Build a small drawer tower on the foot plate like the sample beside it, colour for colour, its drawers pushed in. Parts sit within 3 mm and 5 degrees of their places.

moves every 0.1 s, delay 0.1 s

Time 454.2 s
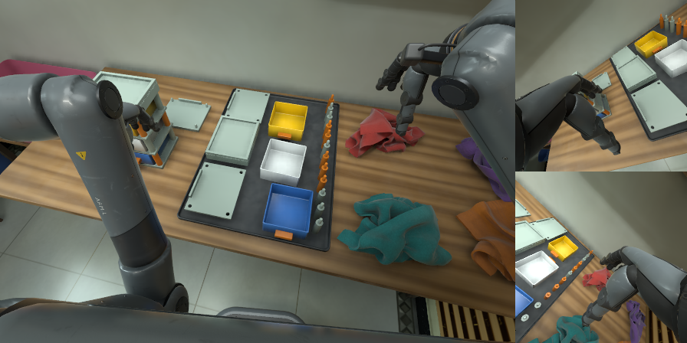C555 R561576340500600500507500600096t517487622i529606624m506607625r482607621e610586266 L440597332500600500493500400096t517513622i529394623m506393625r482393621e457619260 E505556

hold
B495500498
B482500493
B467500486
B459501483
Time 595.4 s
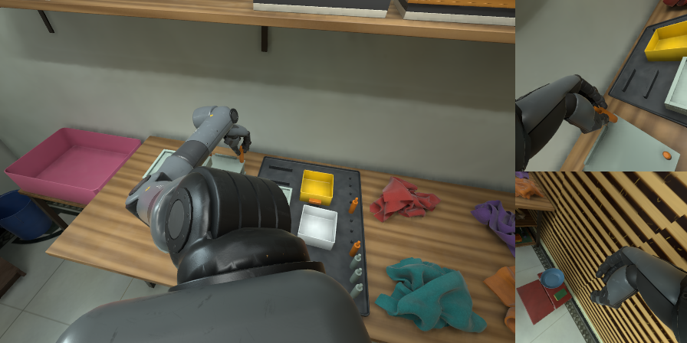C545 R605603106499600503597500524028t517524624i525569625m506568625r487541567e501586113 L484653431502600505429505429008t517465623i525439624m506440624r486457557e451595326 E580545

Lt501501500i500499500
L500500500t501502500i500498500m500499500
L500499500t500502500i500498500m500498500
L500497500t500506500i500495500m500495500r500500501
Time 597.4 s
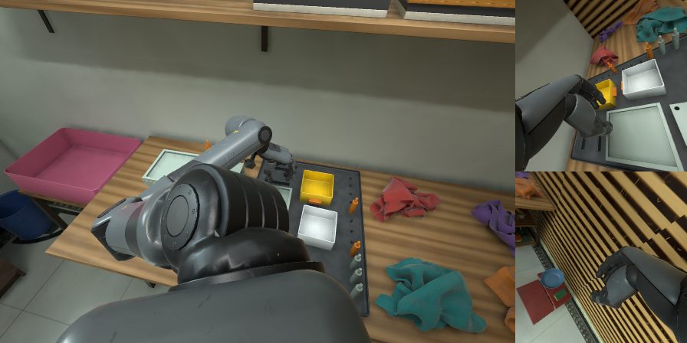C545 R605603106499600503597500524028t517524624i525569625m506568625r487541567e501586113 L521645384503600503401503488037t516480624i526426624m506427625r487460566e442597311 E580545

L533507459499519501500
L533507459499518501500
L533506458500518500500
L533506458500518500500
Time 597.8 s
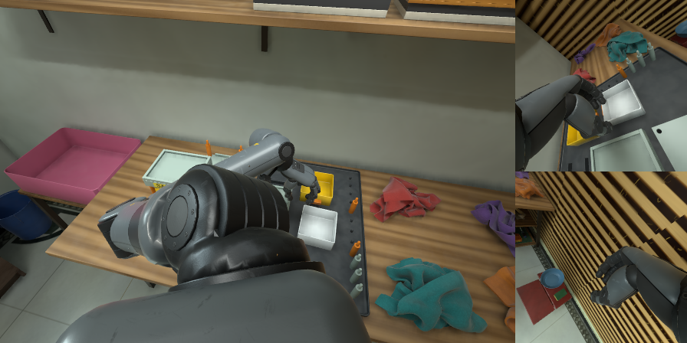C545 R605603106499600503597500524028t517524624i525569625m506568625r487541567e501586112 L535648365502600502401502516037t516480624i526426624m506427625r487460566e444598313 E580545

L533507458499519500500
L533507459499518500500
L533507459500517500500
L533506458500517500500
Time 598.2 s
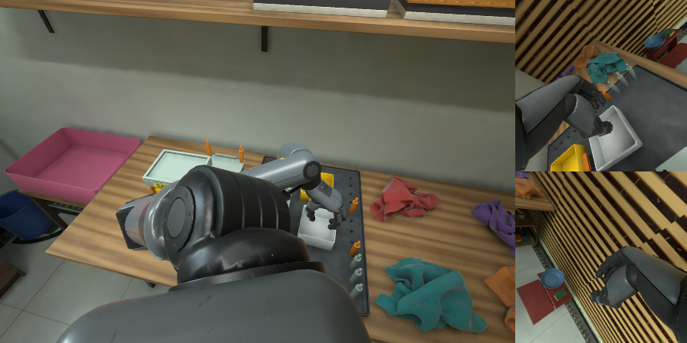C545 R605603106499600503597500524028t517524624i525569625m506568625r487541567e501586112 L550651347502600502409501542037t516480624i526426624m506427625r487460566e450600318 E580545

L533506458500516500500
L533507459500515500500
L531509462499514500500
L526511467499512500500e526512506
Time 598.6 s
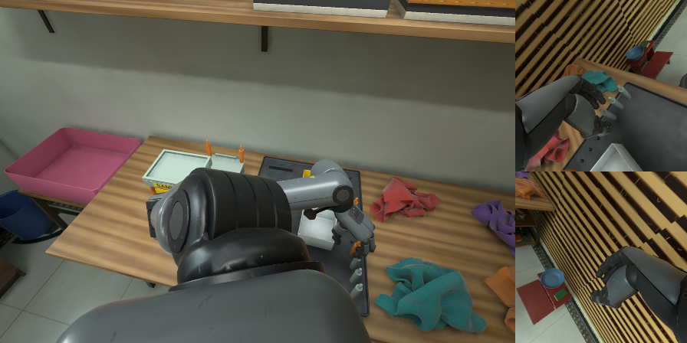C545 R605603106499600503597500524028t517524624i525569625m506568625r487541567e501586113 L564654329502600501422501562037t516480624i526426624m506427625r487460566e460604324 E580545

L518513477500508500500
L510513487500505500500
L503508495500503500500
hold
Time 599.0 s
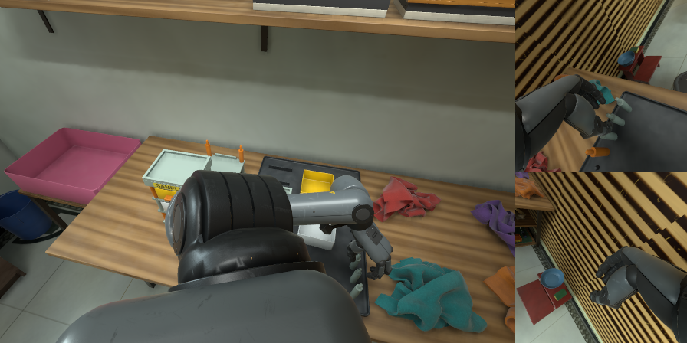C545 R605603106499600503597500524028t517524624i525569625m506568625r487541567e501586112 L569659322501600501428500569037t516480624i526426624m506427625r487460566e466607325 E580545

hold
hold
hold
L500512500t500494500i500504501m500505500
L499523501t500488500i499510500m500511500
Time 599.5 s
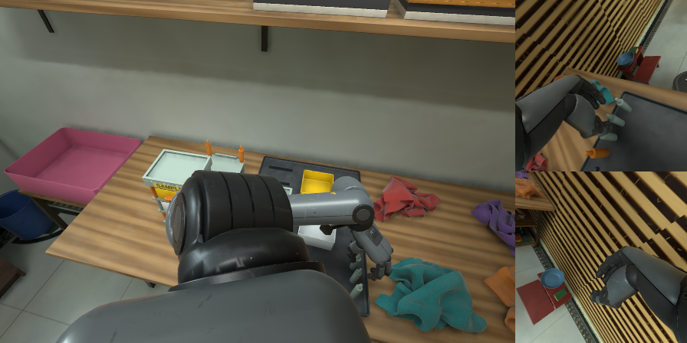C545 R605603106499600503597500524028t517524624i525569625m506568625r487541567e501586112 L569660322502600501428500569037t516480624i526427624m506427625r487460566e467607325 E580545

L499524501t500487500i499512500m500512500
L500520500t500488500i499513500m500512500
L500514500t501492498i500505499m500504499
L500507500t500500499i500501500
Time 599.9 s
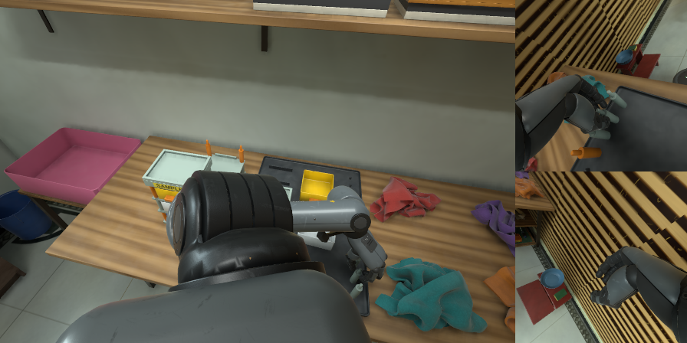C545 R605603106499600503597500524028t517524624i525569625m506568625r487541567e501586112 L569670322501600501428500569012t516467624i525439625m506440625r487460566e468609323 E580545

L500503500t502487495i500506497m500506497r500500499
Lt503476491i499513496m500512495r500500497
Lt504467485i499518493m500516493
L500500500r500500497
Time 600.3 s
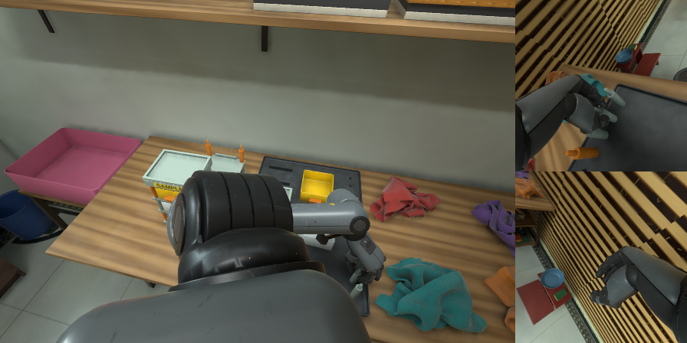C545 R605603106499600503597500524028t517524624i525569625m506568625r487541567e501586112 L569671322502600501428500569008t517465623i525440624m506441624r487460565e468609323 E580545

L500497500r500500497
L500494500
L500491500t505471487r500500497
L500490500t504472488i499516494m500515493r500500497
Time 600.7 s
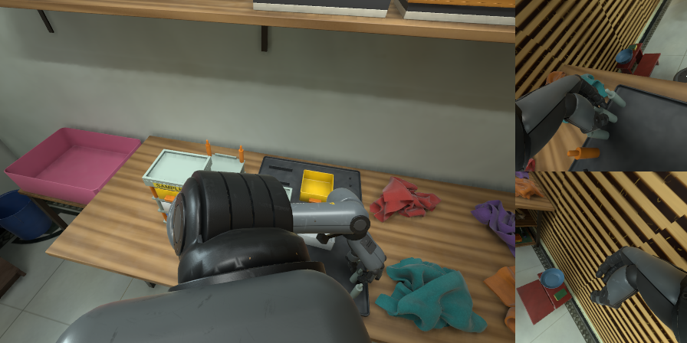C545 R605603106499600503597500524028t517524624i525569625m506568625r487541567e501586112 L569669322501600501428500569008t516464623i525440624m506440624r487460561e467608323 E580545

Lt504474489i499515494m500514493
L500498500t504475490i499514495m500513494r500499498
Lt504476490r500499498
Lt503477491i499513495m500512494
